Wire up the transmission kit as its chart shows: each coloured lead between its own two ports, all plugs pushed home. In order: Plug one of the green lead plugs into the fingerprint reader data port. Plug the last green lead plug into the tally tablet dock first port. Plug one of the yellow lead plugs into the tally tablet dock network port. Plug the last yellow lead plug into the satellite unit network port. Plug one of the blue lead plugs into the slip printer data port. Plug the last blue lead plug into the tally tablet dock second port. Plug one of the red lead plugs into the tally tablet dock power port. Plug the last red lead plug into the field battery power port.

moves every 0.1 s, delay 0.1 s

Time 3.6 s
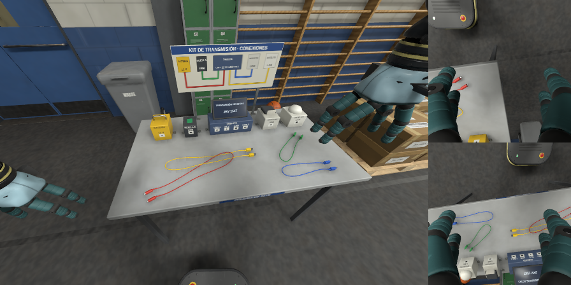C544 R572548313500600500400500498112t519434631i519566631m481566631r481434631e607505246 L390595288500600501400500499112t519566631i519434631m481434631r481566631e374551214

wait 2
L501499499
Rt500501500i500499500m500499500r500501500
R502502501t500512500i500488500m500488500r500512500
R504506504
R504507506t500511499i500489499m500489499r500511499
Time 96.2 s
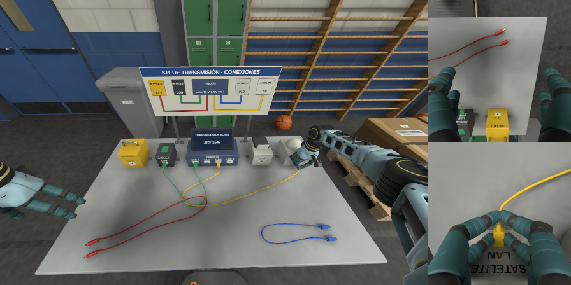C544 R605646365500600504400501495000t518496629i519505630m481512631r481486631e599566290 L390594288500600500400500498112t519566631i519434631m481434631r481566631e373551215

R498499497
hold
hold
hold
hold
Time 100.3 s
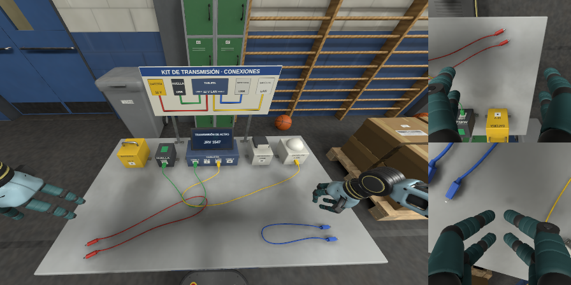C544 R602637307489597524446474580011t518486631i519514631m481514631r481486631e625550227 L390594288500600500400500498112t519566631i519434631m481434631r481566631e373551214

R488505445507536506500e482487441
R492510449507531505500e480488450
R498516451506526504500e479491455
R503517459505519503500e481494463
R505515468503513502500
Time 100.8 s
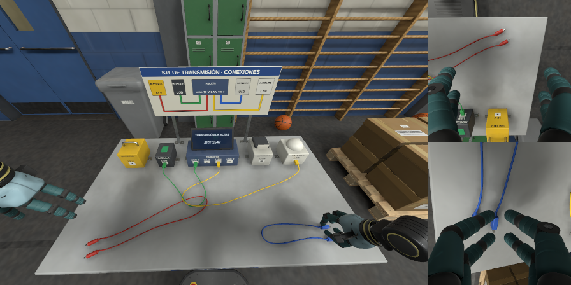C544 R600641288496593535484464592011t518486631i519514631m481514631r481486631e617546206 L390595288500600500400500498112t519566631i519434631m481434631r481566631e374551215

R504509480
R502505490500503500500
R501502497
hold
R500500500500500500500
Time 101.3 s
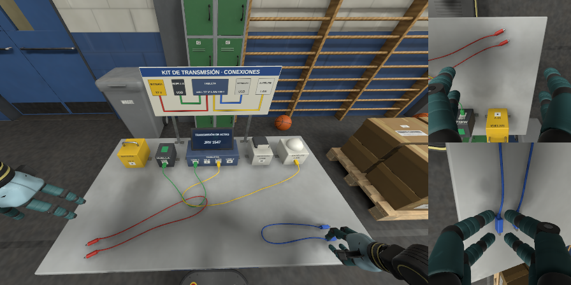C544 R601644281498593538492462592011t518486631i519514631m481514631r481486631e615546202 L390594288500600500400500498112t519566631i519434631m481434631r481566631e374551215

hold
hold
R501511502
R501522504499500500500
R502526504498501500500
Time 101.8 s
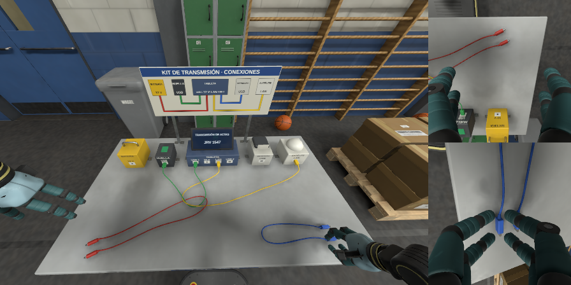C544 R602647282498593538492462592011t518486631i519514631m481514631r481486631e616547204 L390594288500600500400500498112t519566631i519434631m481434631r481566631e374551215

R501521503
R500512504
R499505507500500501500
R500502509496500500500
R500503511491500500500e512499529
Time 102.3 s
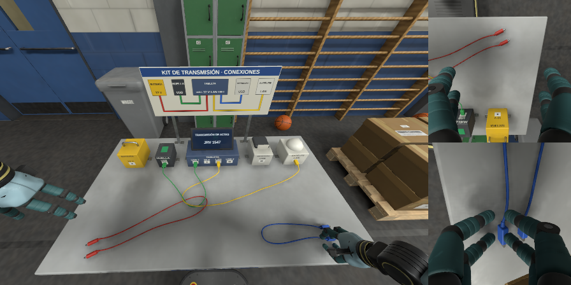C544 R602652284498593536493464593011t518486631i519514631m481514631r481486631e619551209 L390594288500600500400500498112t519566631i519434631m481434631r481566631e374551215

R500504510485500499500
R499504509482500499500
R499504507480500499500
R499503507481500499500m500497499
R499504505483500498500m500496499
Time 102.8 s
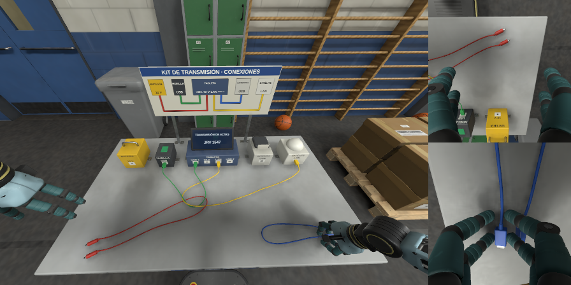C544 R601654287500599511493489599011t518486631i519514631m481517632r481485631e624552224 L390594288500600500400500498112t519566631i519434631m481434631r481566631e373551214

R499504504486500497500
R499504502491500497500m500496499r500502499
Rm500496499
Rm500495499
Rt500499500r500503499
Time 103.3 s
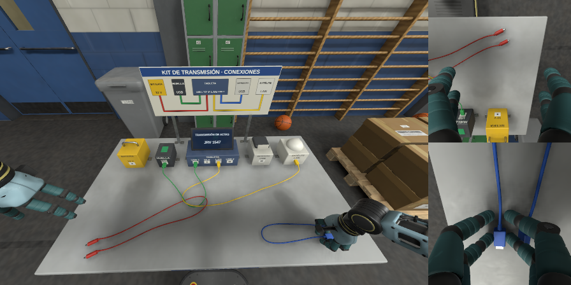C544 R601654288503600500493500600011t518486631i519514631m481515632r481484631e626554232 L390594288500600500400500498112t519566631i519434631m481434631r481566631e374551215

hold
Rm500495498r500504499
Rt501500501
hold
Ri500502501r500505499
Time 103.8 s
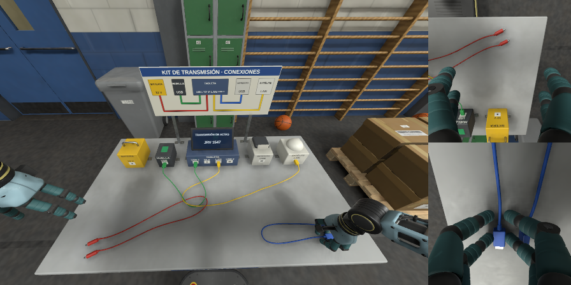C544 R601654288503600500493500600011t519486631i519514631m481515631r481484631e626554232 L390594288500600500400500498112t519566631i519434631m481434631r481566631e374551215

Rt500499501
Rr500506499
hold
Rm500495498r500506498
Rt500498501r500506498
R500503500t500505500i500496500m500498499r500503499
Ri500495500m500499500r500502499
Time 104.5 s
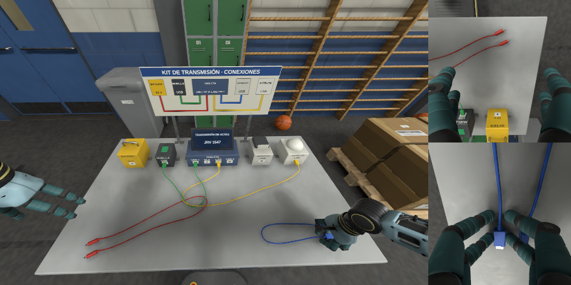C544 R601654288502600500493500600011t519487631i519514631m481515631r481485632e626554232 L390594288500600500400500498112t519566631i519434631m481434631r481566631e374551215

Rt500505500m500499500
Rt500505500i500495500
Rt500505500i500495500r500501499
Ri500495500r500501500
Rt500505500i500495500
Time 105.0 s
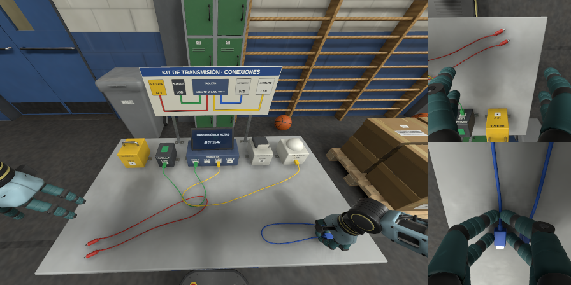C544 R601654288502600500493500600000t519494631i519508631m481516632r481484631e626554232 L390594288500600500400500498112t519566631i519434631m481434631r481566631e374551215

Rt500506500i500495500r500501500
Ri500494499
Ri500492499
Rt500513493i500482491m500483493r500517493
Rt500523486i500468479m500468483r500532483
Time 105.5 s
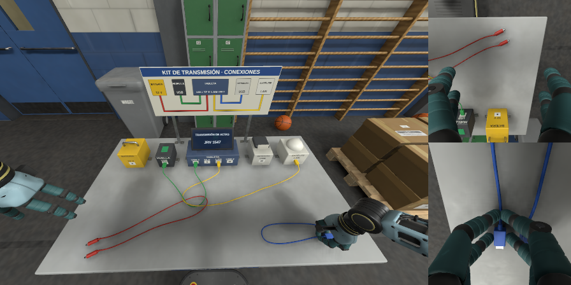C544 R601654288502600500492500600000t519495633i519507633m481516632r481484632e626554232 L390594288500600500400500498112t519566631i519434631m481434631r481566631e374551215

Rt500530479i500459466m500459472r500541472
hold
R501498499
R501487498t500528480
R497471505500496499500
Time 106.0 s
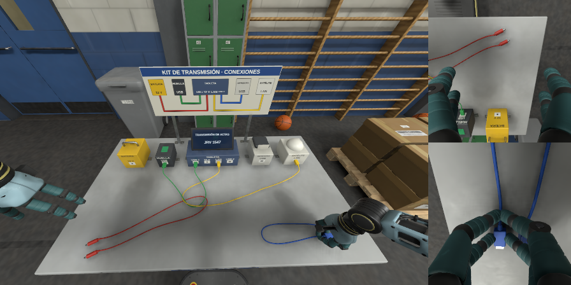C544 R601653288502600500493500600000t519497632i519506632m481514631r481487631e625553231 L390594288500600500400500498112t519566631i519434631m481434631r481566631e374551214

R491455517500488500500
R483453531499479500500
R476464544499470500500
R472479554499464500500
R471491558499461501500
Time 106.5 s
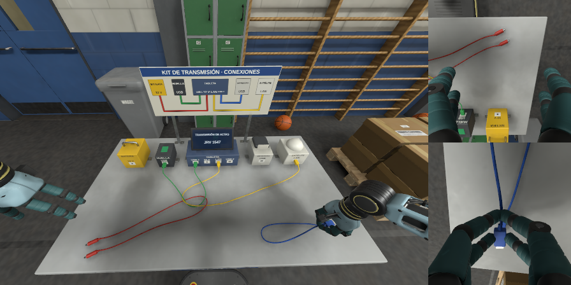C544 R596638298502600500469501595000t519497631i519506632m481514631r481487631e626554238 L390594288500600500400500498112t519566631i519434631m481434631r481566631e374551215

R471496560499460501500
R471498559500461501500e488505565
R470499558500461501500
R468499556500461500500
R464499554500460500500
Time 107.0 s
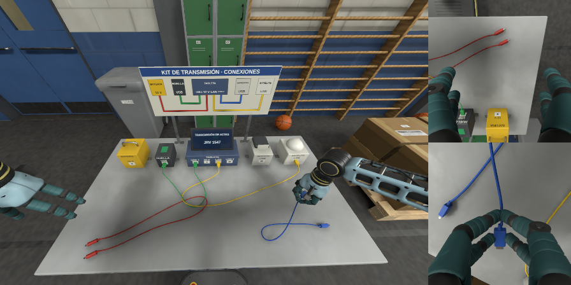C544 R582637324501600499420502559000t519497631i519506632m481514631r481487631e620556264 L390594288500600500400500498112t519566631i519434631m481434631r481566631e374551214

R458499550500460500500
R455504548500461500500
R453511547500461500500
R460516545501467500500e457510546
R471518542501477500500e459510538
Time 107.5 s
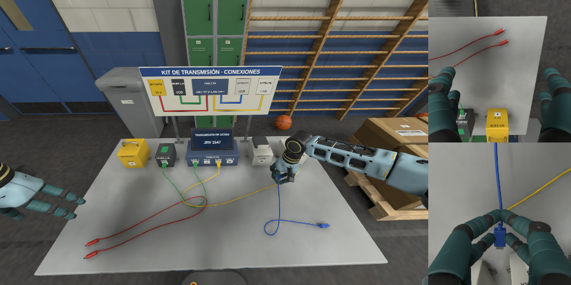C544 R566639343502600498401502513000t519497631i519506632m481514631r481487631e605560287 L390594288499600500400499498112t519566631i519434631m481434631r481566631e374551214

R485517536501488500500
R494513528
R499509518502498500500
R501504509
hold
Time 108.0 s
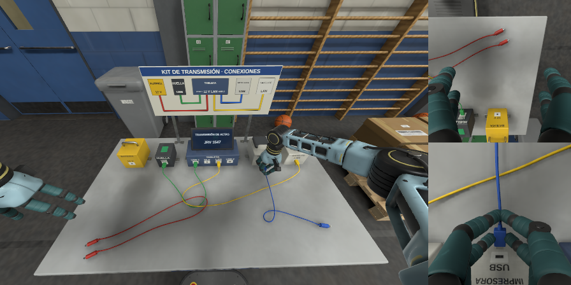C544 R560645356502600498400502497000t519497631i519506632m481514631r481487631e595562294 L390594288500600500400500498112t519566631i519434631m481434631r481566631e374551213

hold
hold
hold
hold
R502500500
hold
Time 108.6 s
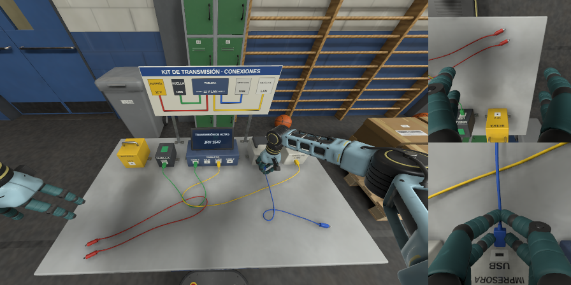C544 R560645356502600500400502497000t519497631i519506632m481514631r481487631e595563294 L390594288500600500400500498112t519566631i519434631m481434631r481566631e374551214

hold
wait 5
R501500501
R501500503501499501500
R501500505
R500500506
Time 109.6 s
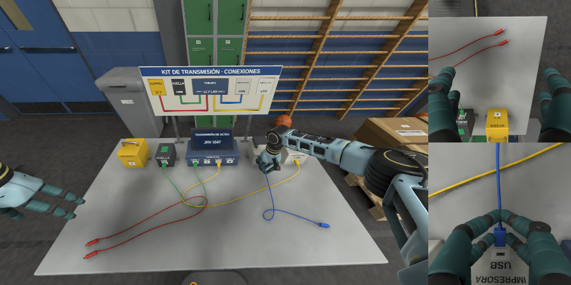C544 R560645357502600500400502497000t519497631i519506632m481514631r481487631e594563294 L390594288500600500400500498112t519566631i519434631m481434631r481566631e374551214

R500500507
R500500507
R500500507
R500500506
R500500506
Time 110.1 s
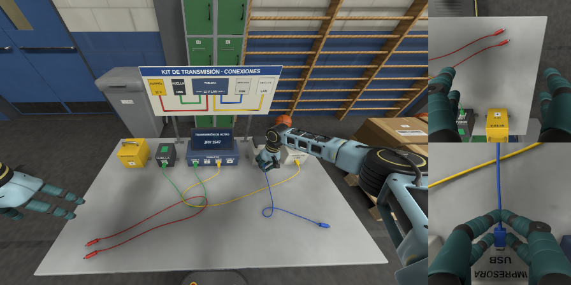C544 R560645361501600500400501496000t519497631i519506632m481514631r481487631e592564296 L390594288500600500400500498112t519566631i519434631m481434631r481566631e374551214

R501500507
R501500509
R500500510
R500500511
R500501512
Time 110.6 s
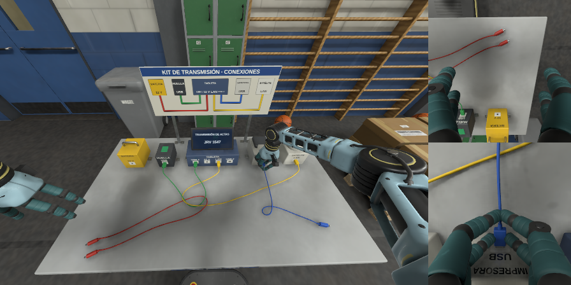C544 R560645363501600500400501496000t519497631i519506632m481514631r481487631e589565298 L390594288500600500400500498112t519566631i519434631m481434631r481566631e374551215

R500500511
R501501500500500500500
R501500500501500500500
hold
hold
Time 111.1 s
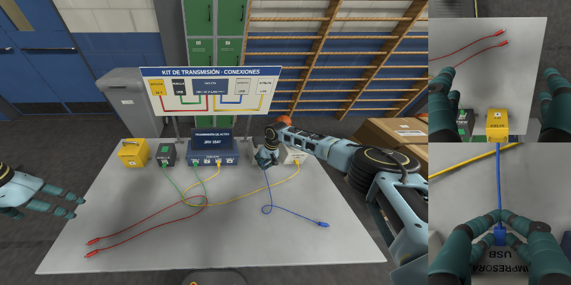C544 R560645363501600499400501496000t519497631i519506632m481514631r481487631e589565298 L390594288500600500400500498112t519566631i519434631m481434631r481566631e374551215

hold
hold
R501500499
R501500497
R501500496
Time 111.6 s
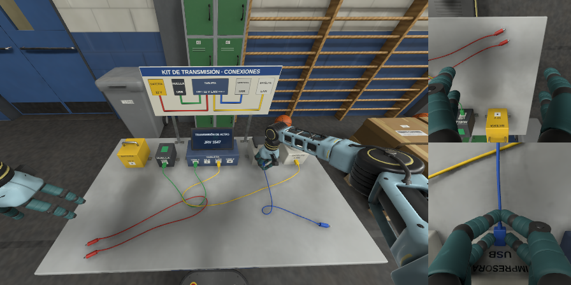C544 R560645363501600500400501496000t519497631i519506632m481514631r481487631e590565297 L390594288500600500400500498112t519566631i519434631m481434631r481566631e374551214

hold
hold
hold
R500500498t500527481i500461468m500461473r500539473
R500500499t500518488i500470479m500469482r500530482
Rt500499497i500493494m500489495r500511495
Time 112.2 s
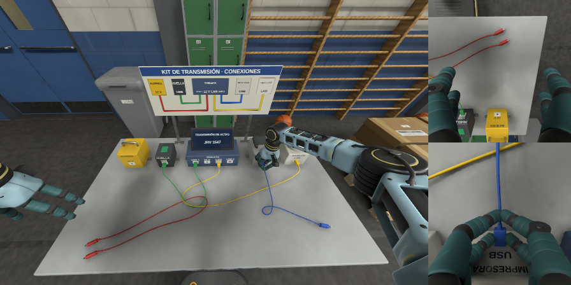C544 R560645362501600500400501496000t519497631i519506632m481514631r481487631e590564296 L390594288500600500400500498112t519566631i519434631m481434631r481566631e374551213

R501499499t500485500i500511499m500504500r500495500
R501495497t500484500i500514500m500506500r500493500
R501489495t500488501m500506500r500493500
R501479492r500496500
R501473490m500501500r500499500
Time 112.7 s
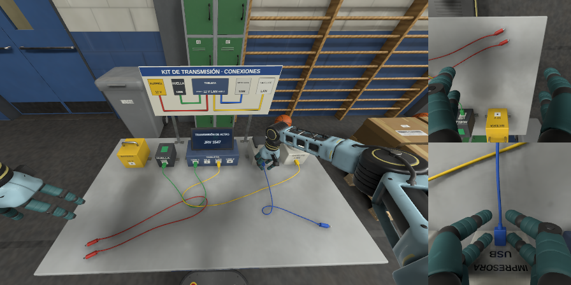C544 R560644362501600500400501496021t519481631i519518631m481520631r481480631e592563296 L390594288500600500400500498112t519566631i519434631m481434631r481566631e374551213

R501477491
hold
hold
hold
hold
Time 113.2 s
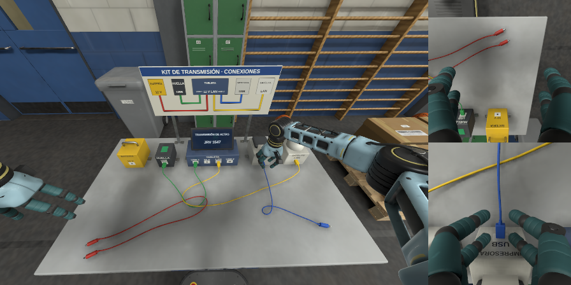C544 R560637359502600500400502496023t519480631i519520631m481520631r481479631e595560294 L390594288500600500400500498112t519566631i519434631m481434631r481566631e374551214

hold
hold
hold
R500499499
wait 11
R505500490500506501500t500505500i500494500m500495500r500505500 Lt500488500i500512500m500512500r500488500
R510500480500514503500
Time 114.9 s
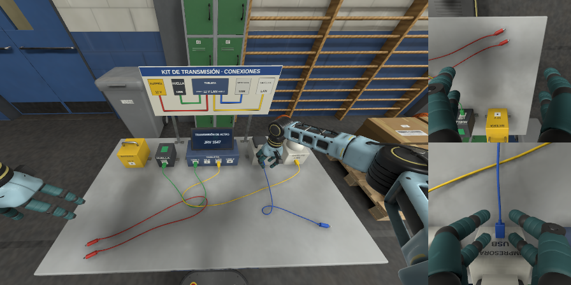C544 R560637359501600500400501497021t519481631i519519631m481519631r481480631e595560294 L390594288500600500400500498110t519563632i519436631m481436631r481564631e374551214

R517500467501523505500m500495500r500505500 Lt500489500i500511500m500511500r500489500
R522499458501530507500t500503499i500495499m500495499r500505499e541494463 Lt500489499i500510499m500510499r500490499
R526499452502535508500t500508497i500487495m500487495r500512495e544492455 Lt500489498i500511500m500511500r500489500
R527499451502537509500t500501500i500501500m500499500r500501500 Lt500489492i500511495m500511495r500489495
R527500450503537508500t500498501i500503501 Lt500484484i500512488m500512488r500488488
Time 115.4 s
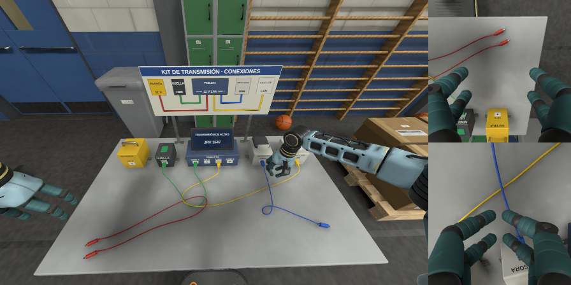C544 R569637343493600504407492537002t519490629i519508629m481509629r481491629e611558279 L390594288500600500400500498072t519543629i519455631m481455631r481545631e374551214

R526500450503537508500i500506502 Lt500485483i500517482m500517482r500483482
R527500450504537507500m500503501 Lt500488487i500514484m500514484r500486484
R527500451505537507500 Lt500491492i500510488m500510488r500490488
R527500452506537506500 Lt500492496i500508493m500508493r500492493
R527500452506537505500 Lt500497498i500508496m500509496r500492496
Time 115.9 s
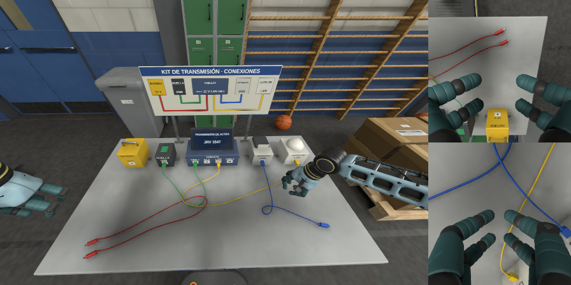C544 R580637324489598517440480577011t519486631i519514631m481514631r481486631e624556254 L390594288500600500400500498033t519523609i519474611m481474611r481526611e373551214

R526500454506537504500 Li500501500m500501500r500499500
R525501456507536504500 Lt500493497i500507496m500507496r500493496
R522502459508536503500 Lt500497501i500504500m500503500r500496500
R521505461508536502500 Lt500496498i500509495m500509495r500491495
R522511461507533501500e494492456 Lt500501501i500500501m500500501r500500501
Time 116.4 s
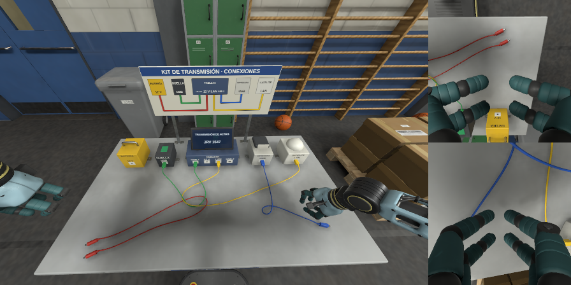C544 R590637307496595531487469594012t519486631i519514631m481514631r481486631e625551230 L390594288500600500400500498020t519518608i519482608m481482608r481518608e373551215

R524517462506529500500 Lt500501501i500499501m500499501r500501501
R522518467505523500500
R518515474503516500500
R511509484502510500500
hold
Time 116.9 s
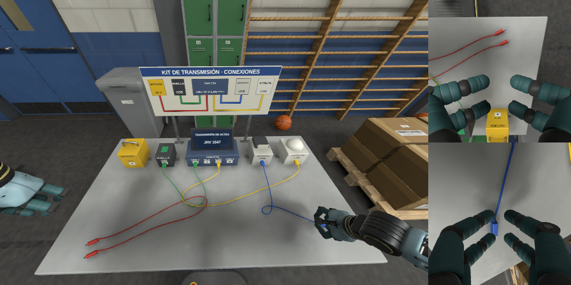C544 R599644295507593537517462591012t519486631i519514631m481514631r481486631e623550218 L390594288500600500400500498022t519519609i519481609m481481609r481519609e373551215

R502501497
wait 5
R500500500
hold
hold
R500512502499500500500
R501522503
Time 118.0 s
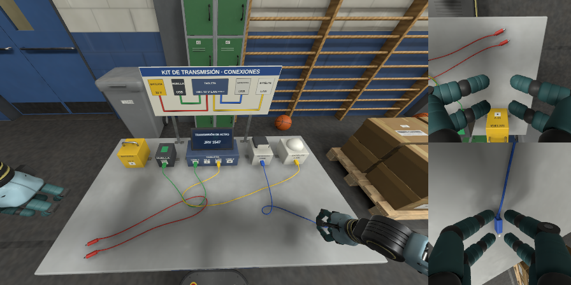C544 R599645295508593537518462591012t519486631i519514631m481514631r481486631e623550218 L390594288500600500400500498022t519519609i519481609m481481609r481519609e374551215

R501526503498499500500
R501520502
R501512504
R501505506
R502503508496501501500
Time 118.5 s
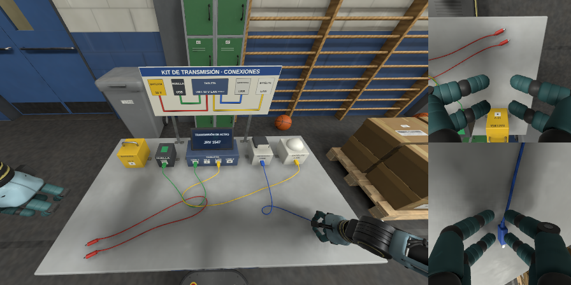C544 R600652296507593536517463591012t519486631i519514631m481514631r481486631e624552225 L390594288500600500400500498022t519519609i519481609m481481609r481519609e373551214

R503503510490501502500
R503503510485500503500
R502503509482500504500
R501503507482500505500m500497500
R501503506482500504500
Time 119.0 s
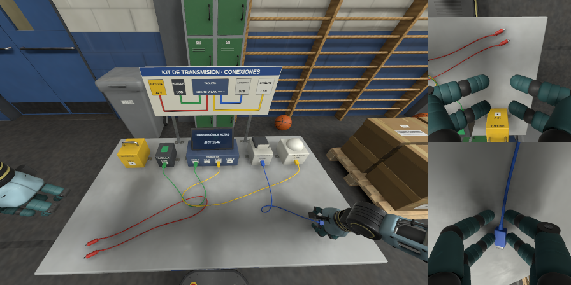C544 R601653300504598518519482597012t519486631i519514631m481517632r481485631e626554235 L390594288500600500400500498022t519519609i519481609m481481609r481519609e374551214

R500504505483500503500m500496499r500501500
R500504504485500501500
R499504503490500500500m500495499
Rr500502500
R500503500m500495499
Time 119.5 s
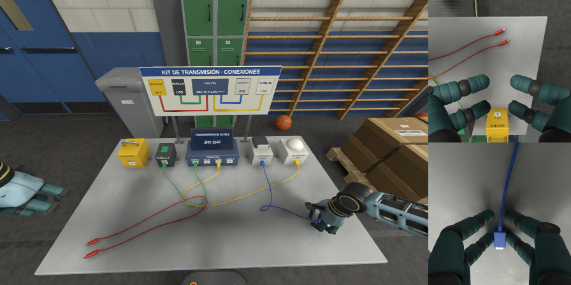C544 R601654301502600500519500598011t519486631i519513631m481515632r481484631e625556244 L390594288500600500400500498022t519519609i519481609m481481609r481519609e374551214

Rr500503499
Rr500504499
Rm500495498
Ri500502501r500505499
hold
hold
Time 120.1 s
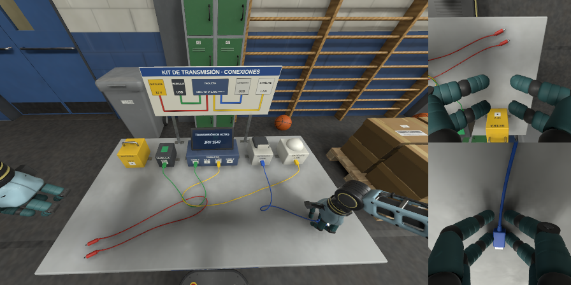C544 R601654301502600499519501598011t519486631i519513631m481515631r481484632e625556244 L390594288500600500400500498022t519519609i519481609m481481609r481519609e374551215

Rr500505499
Rt500504500i500497500m500498499r500503499
Ri500496500m500499499r500502499
Rt500505500
Rt500504501i500496501m500499500
Rt500504501i500496501m500499500r500501500
Rt500505500i500496500
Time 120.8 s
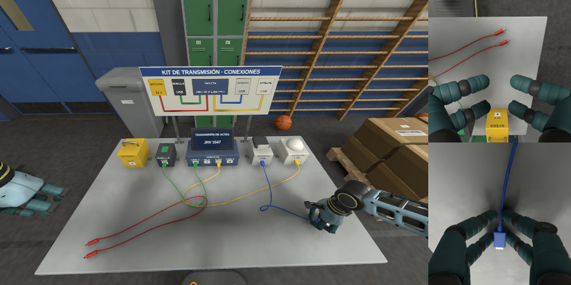C544 R601654301502600499519501598001t519492631i519509631m481516632r481484631e626556244 L390594288500600500400500498022t519519609i519481609m481481609r481519609e374551215

Rt500506500i500495500
Rt500506500i500494500
Rt500506500
Ri500493499
Rt500510495i500486493m500488495r500513495
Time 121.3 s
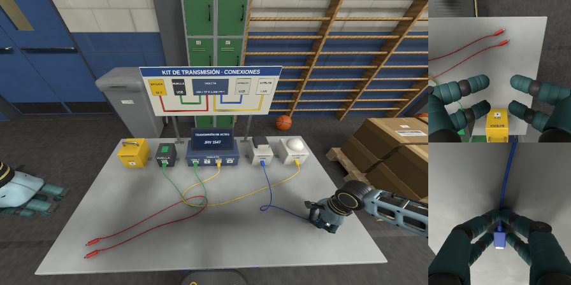C544 R601654301502600499519501598000t519495633i519508633m481516632r481484632e626556244 L390594288500600500400500498022t519519609i519481609m481481609r481519609e374551215

Rt500521488i500471482m500472486r500529486
Rt500529480i500460469m500461475r500539474
Rt500529479i500459467m500460473r500540472
R501501499
R501491498t500528480
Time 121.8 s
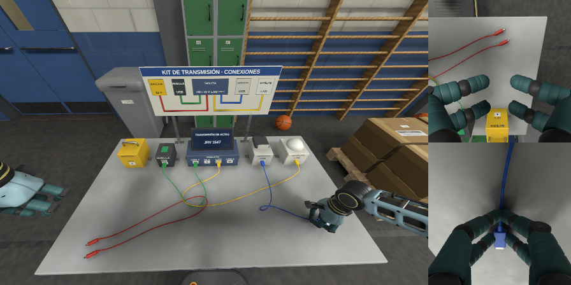C544 R601654301502600499519500598000t519497631i519506632m481514631r481487631e626556244 L390594288500600500400500498022t519519609i519481609m481481609r481519609e374551215

R499479502500498499500
R493462511500493499500
R484454522500486499500
R474460536500477500500
R466472548499470500500
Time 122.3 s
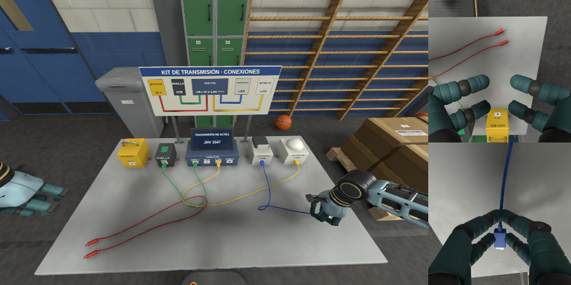C544 R596641307503600500506500600000t519497631i519506632m481514631r481487631e625555245 L390594288500600500400500498022t519519609i519481609m481481609r481519609e373551215

R462486556499465500500
R459494557499464500500e482504566
R455498552500463500500e477503563
R449498544500463500500e474500558
R443499533501463500500e471501553
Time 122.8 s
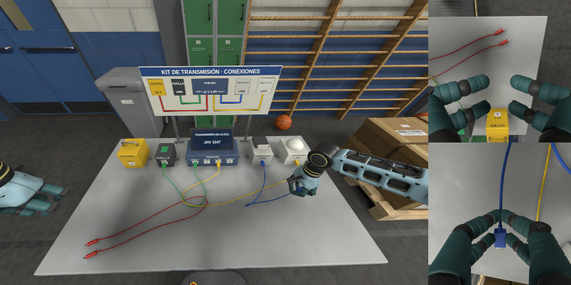C544 R579637328503600499457502590000t519497631i519506632m481514631r481487631e618557269 L390594288499600500400499498022t519519609i519481609m481481609r481519609e373551214

R437499525501463500500
R433499519501463500500
R431499517500464500500
R431500515500464500500
R431500515500464500500
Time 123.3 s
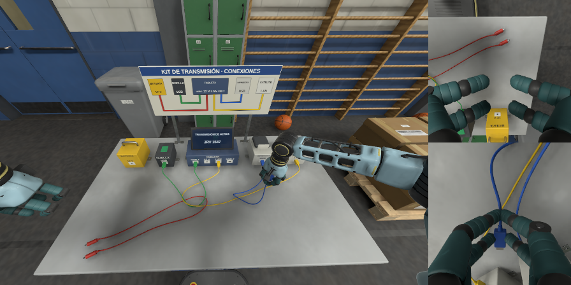C544 R552637338504600500418503556000t519497631i519506632m481514631r481487631e603558288 L390594288499600500400499498022t519519609i519481609m481481609r481519609e374551214

R431500516500463501500e451504536
R432502516500463501500e446504534
R434509518500464500500
R440516521501468500500
R457519525501477501500
